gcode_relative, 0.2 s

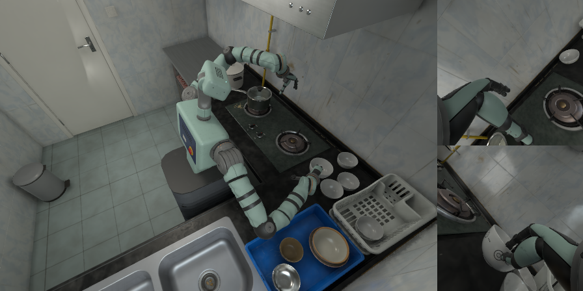R 506 -382 102, 48 17 -86, 82 28 51, 0, tips 13 33 104, 18 43 105, 1 43 105. L 530 -25 402, 0 0 -100, -100 0 0, 81, tips 13 10 103, 18 -89 104, 3 -90 105. Base. Camera -180 -696 1061, 25 59 -77, 89 -44 -5

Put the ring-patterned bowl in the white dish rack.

T1 G91 G1 X7.0 Y-18.0 Z37.3 A0.0 B0.3 C-5.0 S0.0
